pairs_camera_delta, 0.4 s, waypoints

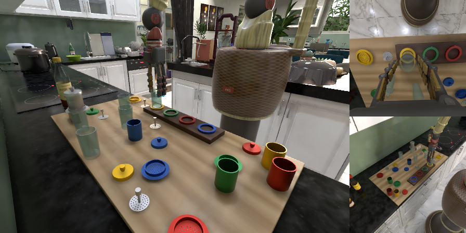R -84 -121 764, 0 90 43, 70 31 -65, 63. Camera 341, 1 -90 -43

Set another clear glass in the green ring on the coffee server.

position x=-1 y=-10 z=-5
